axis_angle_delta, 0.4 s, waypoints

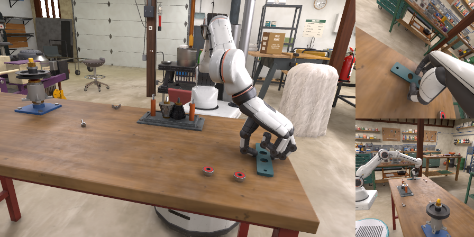R 621 398 0, 0 0 -100, -19 98 0, 18, tips 24 39 155, 24 94 155, 9 63 89, -14 60 80, -31 59 72. Base. Camera 1264 430 334, -84 -41 -35, -46 89 5

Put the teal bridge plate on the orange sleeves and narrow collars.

position: 0.0 -0.1 0.2; gripper: 0.3; thumb: 0.2 2.2 -0.9; index: 0.4 -2.0 -0.9; middle: 0.0 0.1 -0.1; ring: 0.0 0.1 -0.1; little: 0.0 0.1 -0.1
base: 0.0 0.0 0.0
